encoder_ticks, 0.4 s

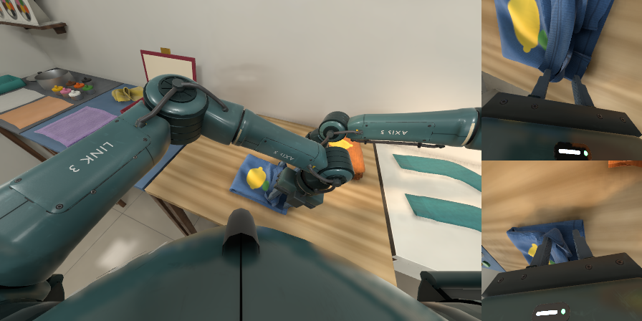R joints 97 49 -117 106 -87 49 78, 464 -170 845, 14 30 -94, -38 -86 -33, 42. L joints 94 -21 -111 80 -87 88 -103, 335 -116 847, 13 31 -94, -37 -86 -34, 42. Torso joints 363. Base. Head 0 49. Camera 107 0 1288, 66 0 -75, 0 -100 0
3151,2611,716,3258,1053,2602,2934,42,3114,1806,786,2956,1059,3050,872,42,363,0,0,2048,2049,2603

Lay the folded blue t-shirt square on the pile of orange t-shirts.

3179,2586,694,3251,1055,2673,2955,42,3100,1836,812,2978,1050,2997,870,42,364,0,0,2048,2049,2603
